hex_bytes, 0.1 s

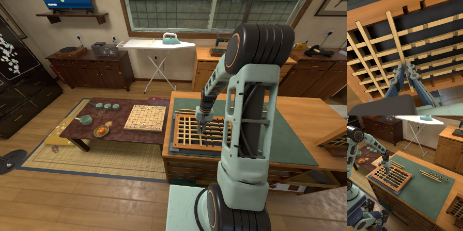R 179 642 444, 0 99 -11, 100 -1 -8, 9. Base. Head 5 48. Camera 695, 0 74 67, 100 0 0

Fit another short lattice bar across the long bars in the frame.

800800800800800800FFF800800800800800
